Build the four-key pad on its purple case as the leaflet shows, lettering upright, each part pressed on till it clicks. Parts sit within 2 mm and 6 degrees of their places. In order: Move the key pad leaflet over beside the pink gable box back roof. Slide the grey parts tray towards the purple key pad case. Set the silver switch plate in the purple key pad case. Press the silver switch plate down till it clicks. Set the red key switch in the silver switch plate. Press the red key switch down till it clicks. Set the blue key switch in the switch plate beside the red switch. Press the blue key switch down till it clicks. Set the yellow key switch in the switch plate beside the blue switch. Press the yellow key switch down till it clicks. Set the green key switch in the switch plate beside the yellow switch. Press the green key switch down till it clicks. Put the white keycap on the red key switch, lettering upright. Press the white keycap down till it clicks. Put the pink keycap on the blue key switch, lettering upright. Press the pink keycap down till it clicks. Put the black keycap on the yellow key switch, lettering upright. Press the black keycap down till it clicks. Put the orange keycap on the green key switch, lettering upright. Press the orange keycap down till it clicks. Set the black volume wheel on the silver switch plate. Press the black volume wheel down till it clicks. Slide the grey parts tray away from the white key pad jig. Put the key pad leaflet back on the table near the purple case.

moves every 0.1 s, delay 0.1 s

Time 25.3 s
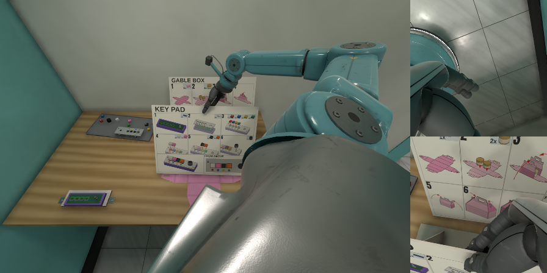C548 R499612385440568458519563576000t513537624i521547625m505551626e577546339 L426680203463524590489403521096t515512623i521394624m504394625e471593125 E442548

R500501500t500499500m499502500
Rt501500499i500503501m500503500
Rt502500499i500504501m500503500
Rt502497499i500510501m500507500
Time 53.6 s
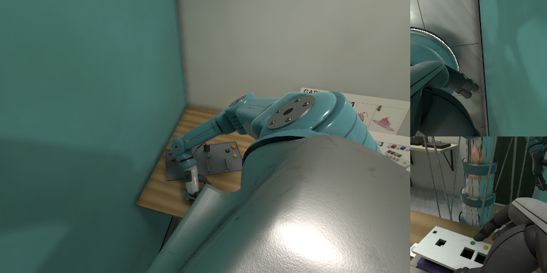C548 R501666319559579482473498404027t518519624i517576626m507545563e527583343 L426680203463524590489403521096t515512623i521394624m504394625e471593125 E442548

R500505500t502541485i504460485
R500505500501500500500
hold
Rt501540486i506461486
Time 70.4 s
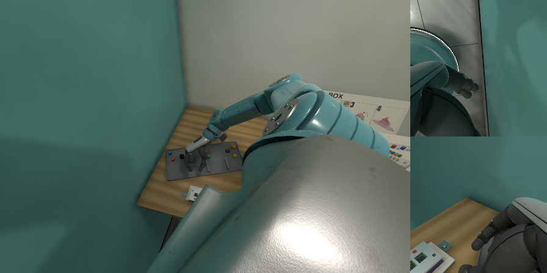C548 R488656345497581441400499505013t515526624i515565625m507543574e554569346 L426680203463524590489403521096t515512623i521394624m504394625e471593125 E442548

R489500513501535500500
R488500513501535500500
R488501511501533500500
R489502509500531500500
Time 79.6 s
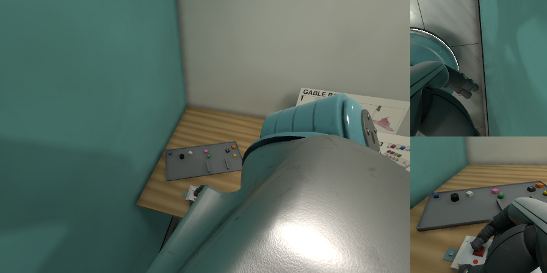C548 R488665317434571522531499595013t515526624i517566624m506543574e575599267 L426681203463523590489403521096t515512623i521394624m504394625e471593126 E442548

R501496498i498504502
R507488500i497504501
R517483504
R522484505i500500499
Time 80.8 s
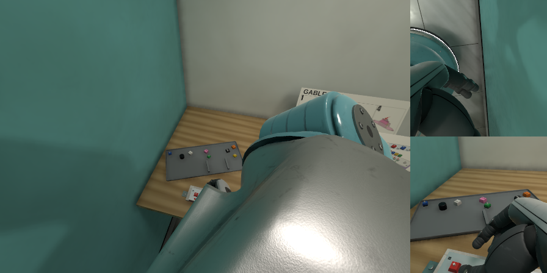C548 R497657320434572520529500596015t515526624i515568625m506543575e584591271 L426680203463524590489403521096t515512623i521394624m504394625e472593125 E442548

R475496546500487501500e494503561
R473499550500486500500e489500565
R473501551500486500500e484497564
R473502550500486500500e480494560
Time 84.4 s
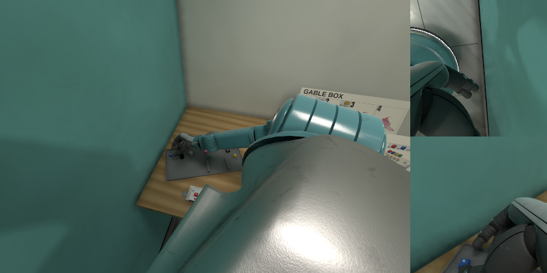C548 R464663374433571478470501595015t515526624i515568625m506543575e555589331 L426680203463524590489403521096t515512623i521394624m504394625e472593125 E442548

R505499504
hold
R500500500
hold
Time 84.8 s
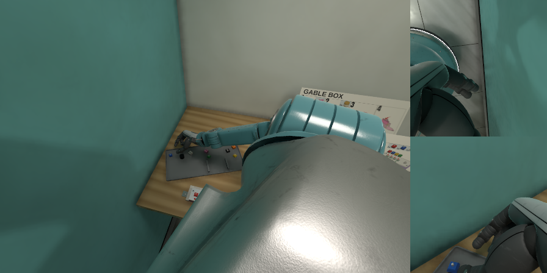C548 R466662376433571478470501595015t515526624i515568625m506543575e556588332 L426680203463524590489403521096t515512623i521394624m504394625e472593125 E442548

R499500499
R495502498500499500500
R490505497500498500500
R486508496500497500500
R484511495501496500500
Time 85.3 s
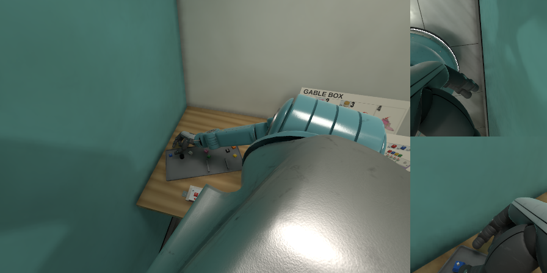C548 R464663375433571477468501595015t515526624i515568625m506543575e555589332 L426680203463524590489403521096t515512623i521394624m504394625e472593125 E442548

R486514496501496500500
R490514497500496500500
R494512498500497500500
R498508500
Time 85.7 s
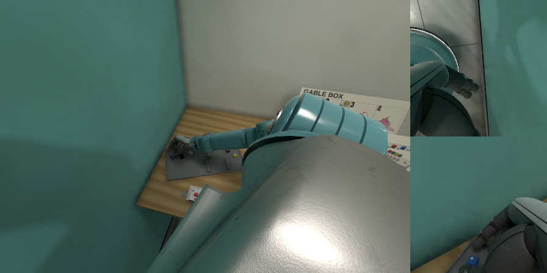C548 R458669373434571473462500593015t515526624i515568625m506543575e547593331 L426680203463524590489403521096t515512623i521394624m504394625e472593125 E442548

R500504500500499500500
hold
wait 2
Rt500504500i500496500
hold
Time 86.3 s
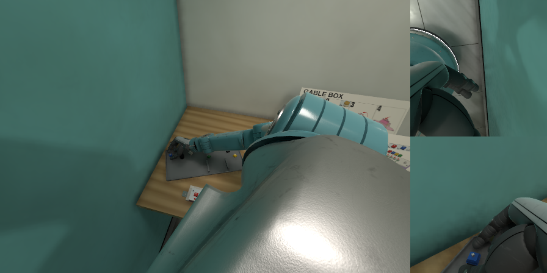C548 R458670373435571472461500592015t515526624i515568625m506543575e545594331 L426680203463524590489403521096t515512623i521394624m504394625e472593125 E442548

Ri500496500
Rt500503500i500496500
Rt500503500i500496500
Ri500496500
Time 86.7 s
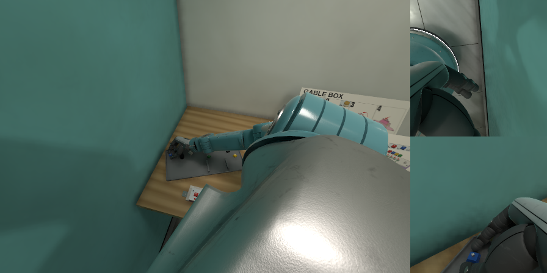C548 R458670373435571472461500592009t515530624i516564625m506543575e545594331 L426680203463524590489403521096t515512623i521394624m504394625e472593125 E442548

Rt499503500i500496500
Ri500496500
Rt500503500i501495500
Rt500501500i500498499m500500499
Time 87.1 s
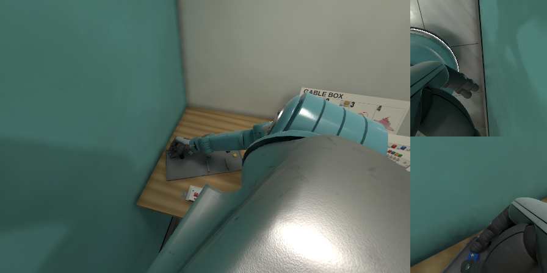C548 R458670373435571472461500592004t515533624i516559626m506543575e545594331 L426680203463524590489403521096t515512623i521394624m504394625e472593125 E442548

Rt501504499i501495498m500500497
Rt501505498
R500499500t501507499i501495499m500500497
R500497500t500506499m500500497
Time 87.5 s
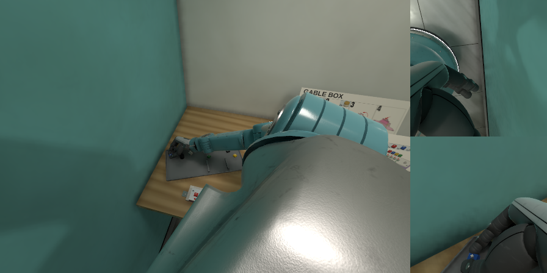C548 R458670373435571472461500592002t515533624i516558625m506544572e545594331 L426680203463524590489403521096t515512623i521394624m504394625e472593125 E442548

R500493501m500500497
R500490501m500500497
R503488495500502500500t500503499i500496499m500500497
R510486485500506500500
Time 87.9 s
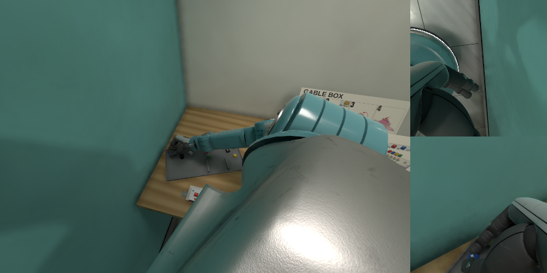C548 R458668373435571473461500592002t515534624i516558626m506544569e547592332 L426680203463524590489403521096t515512623i521394624m504394625e472593125 E442548

R518484473500510500500
R525484463500513500500t501504499m500500501e543501473
R529487457500515500500e542504463
R530490455500516501500t501506499i501495499e538508454
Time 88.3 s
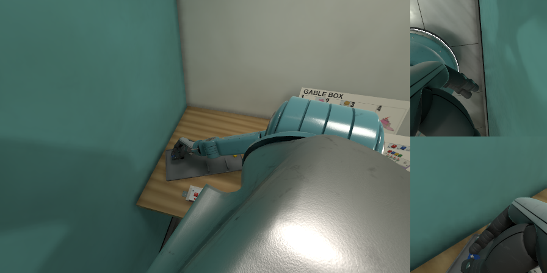C548 R465662363432571481474500597002t515533624i516557626m507544567e562591326 L426680203463524590489403521096t515512623i521394624m504394625e471593125 E442548

R531494455500516501500m500500499e533511447
R531497455500516501500t501507498i501493498e527511441
R531500455500516501500t501508498i501492497m500500498e521509435
R531503455500516500500m500501498e516506430
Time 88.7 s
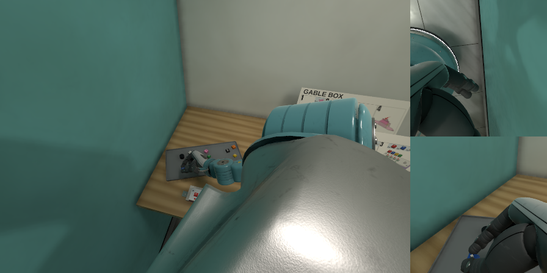C548 R478658344429571498497500600001t515534624i516557626m507544567e576594304 L426680203463524590489403521096t515512623i521394624m504394625e471593125 E442548

R529507456500515500500e509503430
R526510459501514500500i501493498e503500434
R521511467501511500500
R514510479500508500500t501507498i501494498m500500499
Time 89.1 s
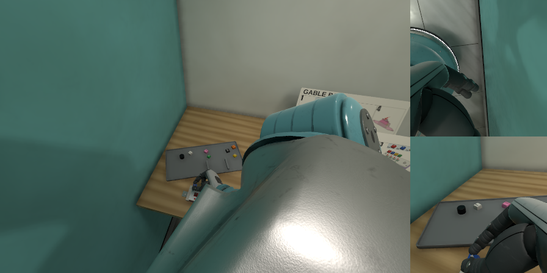C548 R491661326431571514519500598002t515534625i516557625m507545565e581595276 L426680203463524590489403521096t515512623i521394624m504394625e471593125 E442548

R507508489t501505499i501495499m500499500
R502504496500502500500m500499501
Rt500505499m500499502
Rm500500502
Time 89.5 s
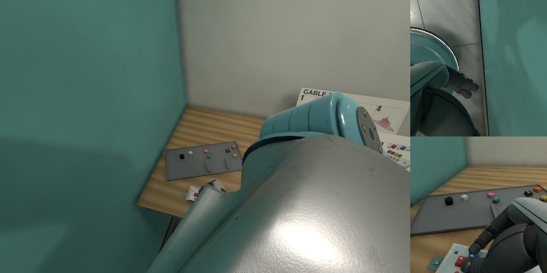C548 R495663320432571519527499596001t516534625i516557626m507544566e579595266 L426680203463524590489403521096t515512623i521394624m504394625e471593125 E442548

hold
R500501500
R501503500500502500500
R501504500499503500500
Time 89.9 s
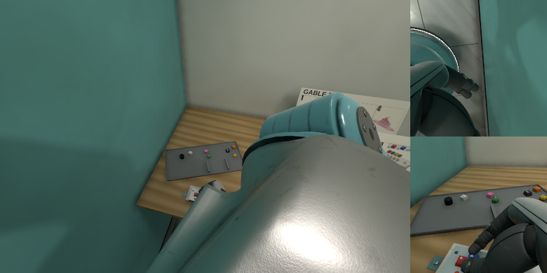C548 R494664320432571520527499596002t515534625i516557626m507544567e579595266 L426680203463524590489403521096t515512623i521394624m504394625e471593125 E442548

R501505500e499502504
R500505500500501500500e500502507
R500504500
R500503500
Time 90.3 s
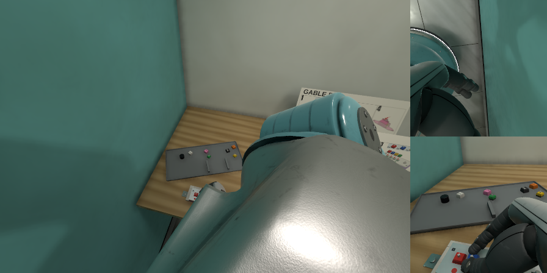C548 R495666321433571521530500595002t515534625i516557626m507544567e578596267 L426680203463524590489403521096t515512623i521394624m504394625e471593125 E442548

hold
hold
R500501500500500500500t500504499i500496499
Rt500501500i500499500
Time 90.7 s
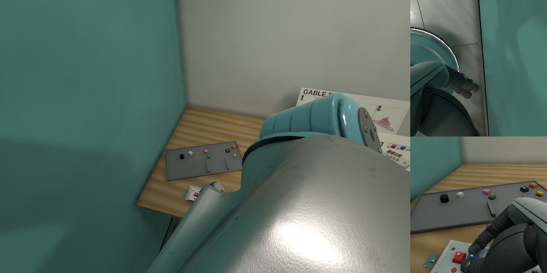C548 R495666321433571522530500595002t516534625i516557626m507544567e578596267 L426680203463524590489403521096t515512623i521394624m504394625e471593125 E442548

Rt500499500i500501500
Rt500498500
Rt500497500i500502500
Rt500497500i500503500
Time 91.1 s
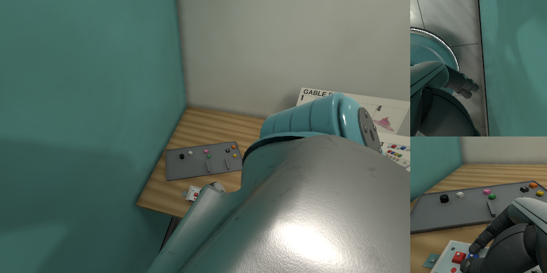C548 R495666321433571522530500595003t516534625i516559626m507544567e578596267 L426680203463524590489403521096t515512623i521394624m504394625e471593125 E442548

Rt499494500i499507499m500500501
Rt499489500i499512499m500500502
Rt498489500i499512499
Rt498491499m500500502
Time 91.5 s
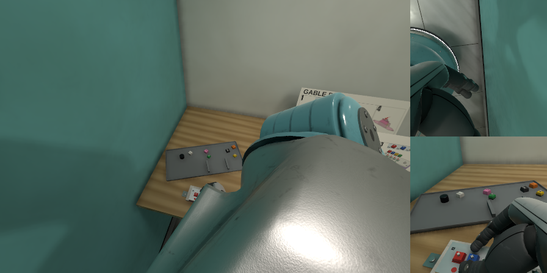C548 R495666321433571522530500595011t517529625i516565625m507544568e578596267 L426680203463524590489403521096t515512623i521394624m504394625e471593125 E442548

Rt498494499i500502500m500500502
R499495499t499501500i500501500m500499505
R499489496t500509500i500496500m500499503
R497490489t500502500i500499500m500500503
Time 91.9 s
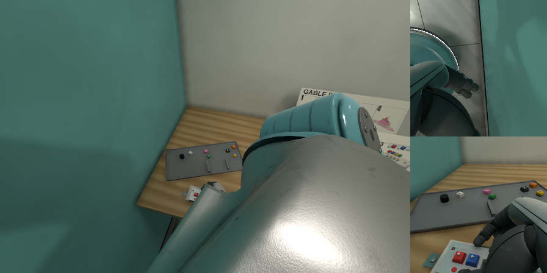C548 R495665320433571522530500595022t515520624i515572625m507544572e578596266 L426680203463524590489403521096t515512623i521394624m504394625e472593125 E442548

R495495484t500502500i500496500e501498497
R497502488t500502500m499500500e500501501
R499508496t500501500i500499500m499500500e498503502
R500511499t500501500i500499500
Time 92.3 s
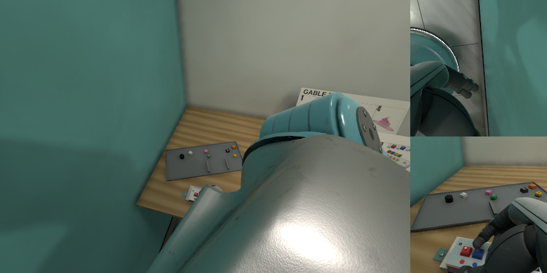C548 R494663315433571522530499595016t515525624i515569625m506543574e579595265 L426680203463524590489403521096t515512623i521394624m504394625e472593125 E442548

R501512499t500504499i500495499m500500498
R501511499t501505499m501500497
R500508498m501500497
R500500497t500502500i499497500m500500497
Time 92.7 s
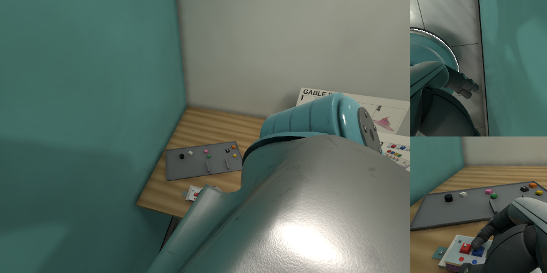C548 R493665316432570523530498595010t515529623i517565624m506543572e578596265 L426680203463524590489403521096t515512623i521394624m504394625e471593126 E442548

R502491497m500500497
R512485501m500500497
R521483504t500495501i499504501m500501504
R522488505m500502504
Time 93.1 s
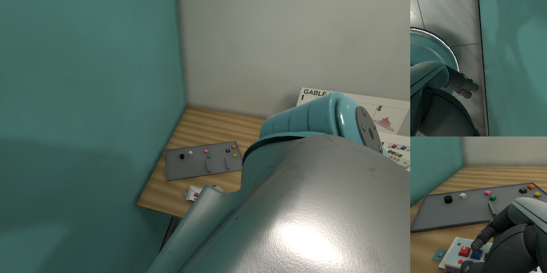C548 R496661316433571522530499595007t516531623i516563624m507543568e581593265 L426680203463524590489403521096t515512623i521394624m504394625e472593125 E442548

R518493504m500501504
R510497502
hold
Rm500499501
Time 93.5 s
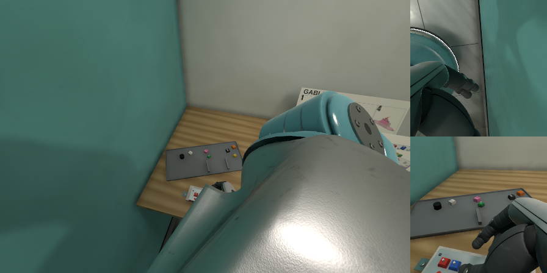C548 R503658317433571521530500595015t515526624i515568625m507544573e586587265 L426680203463524590489403521096t515512623i521394624m504394625e472593125 E442548

R500500500
R501499501
R507496509500503500500e504496505
R515493518500507500500e506494506
R523494528500510500500e506494506
R528496534500512500500e505495506
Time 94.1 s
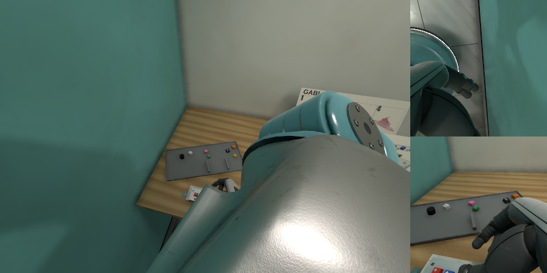C548 R506656321434571525535500594015t515526624i515568625m507544574e588586267 L426680203463524590489403521096t515512623i521394624m504394625e471593125 E442548

R530498537500513500500e501498500
R530501537500513500500e494504488
R530503537500513500500e492508488
R530504537500513500500e491510493
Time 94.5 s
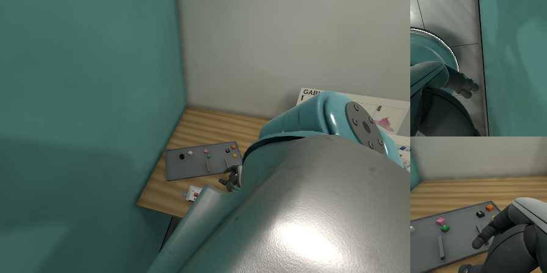C548 R519656337439571536551500586015t515526624i515568625m507544574e588585266 L426680203463524590489403521096t515512623i521394624m504394625e471593125 E442548

R530505537500513500500e490512499
R529507536500513500500e491512507
R527509534500513499500
R524510531501512499500e487515507
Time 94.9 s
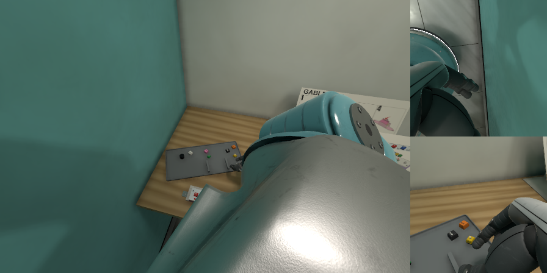C548 R532658353447570547566501575015t515526624i515568625m507544574e585589266 L426680203463524590489403521096t515512623i521394624m504394625e472593125 E442548

R517508522500508500500e488513503
R510506512500505500500e493508502
R505503505
R502501502
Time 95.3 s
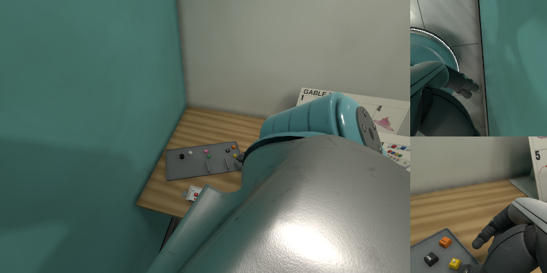C548 R540661363453570553575501566015t515526624i515568625m507544574e581594269 L426680203463524590489403521096t515512623i521394624m504394625e472593125 E442548

hold
hold
R497503504500501500500
R493506509
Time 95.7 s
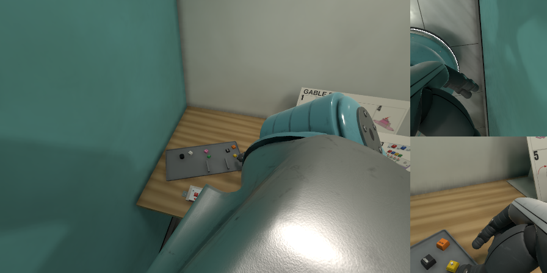C548 R541661364454570554576500565015t515526624i515568625m507544574e581594269 L426680203463524590489403521096t515512623i521394624m504394625e472593125 E442548

R490509513
R488511515500501499500
R490514513
R493515509
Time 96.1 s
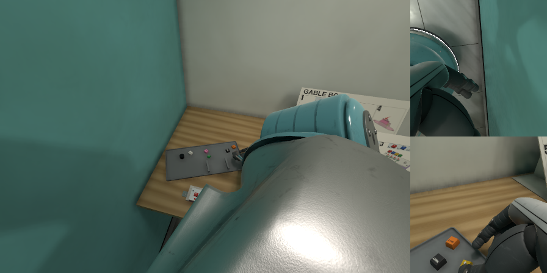C548 R537665369455571554577500564015t515526624i515568625m507544574e576599274 L426680203463524590489403521096t515512623i521394624m504394625e472593125 E442548

R496512505e492506507
R498508502500501500500e496503505
Re498501502
hold
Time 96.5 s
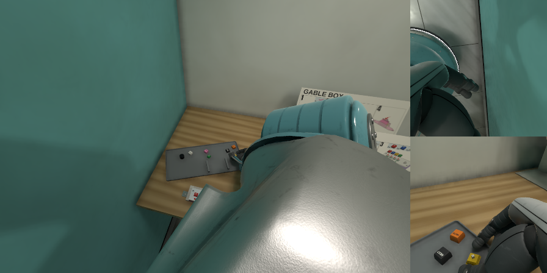C548 R535670371455571555577500563015t515526624i515568625m507544574e572602277 L426680203463524590489403521096t515512623i521394624m504394625e472593125 E442548

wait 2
Rt500505500i500495500
hold
Ri500495500
Rt499504500i500494500
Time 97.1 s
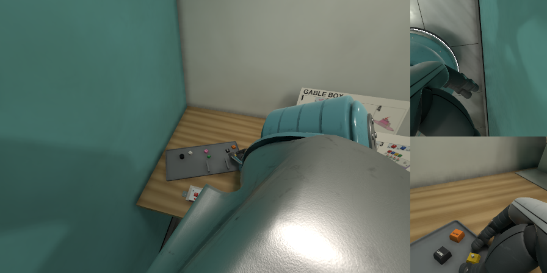C548 R535671371455571555577500563010t516529624i515565626m507544574e572602277 L426680203463524590489403521096t515512623i521394624m504394625e471593125 E442548

Ri500495500
Rt500504500i501494500
Rt500504500i501494500
Rt500502499i500497499
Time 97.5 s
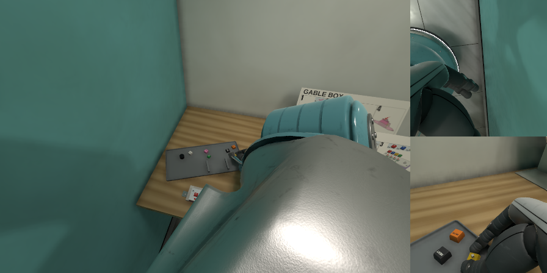C548 R535670371455571555577500563004t515533624i516559626m507544574e572602277 L426680203463524590489403521096t515512623i521394624m504394625e472593125 E442548

R500501500t501506498i501493497m500500498
Rm500500497
R500499500t501508498i501493498m500500497
R500497500m500500497
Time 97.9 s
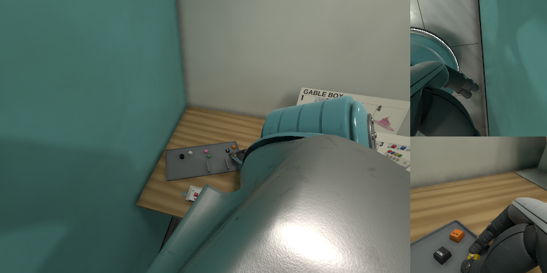C548 R535671371455571555577500563002t515533624i516557625m507544572e572602277 L426680203463524590489403521096t515512623i521394624m504394625e472593125 E442548

R500494500m500500497
R500490500t500507498m500500497
R497488495500498500500t500505499i501495499m500500497
R491487486500494500500i501496499
